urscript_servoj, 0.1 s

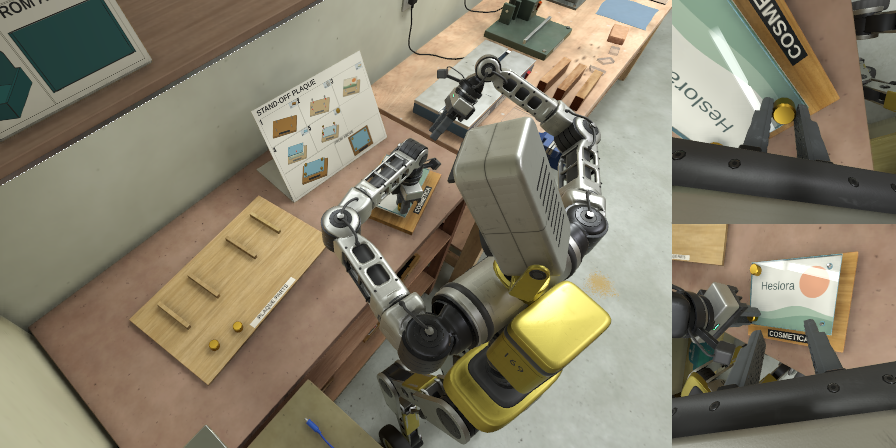R joints 90 56 -68 84 -65 88 -8, 501 -229 209, 10 58 -81, 68 -64 -37, 43. L joints 89 0 -88 77 89 -92 147, 431 -76 61, 0 0 -100, -94 35 0, 24. Torso joints 392. Base. Camera -90 514 1030, 48 -33 -81, -57 -82 0
servoj([1.5665, 0.9695, -1.1851, 1.4681, -1.1366, 1.5348, -0.1380]) # right
rq_move(155) # right
servoj([1.5583, -0.0079, -1.5404, 1.3400, 1.5501, -1.6017, 2.5585]) # left
rq_move(199) # left
set_torso([0.392])
set_base([0.000, 0.000, 0.0000])

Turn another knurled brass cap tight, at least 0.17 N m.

servoj([1.5665, -0.0067, -1.5504, 1.3425, 1.5587, -1.5926, 2.0715]) # left
rq_move(206) # left
set_base([0.000, 0.000, -0.0001])
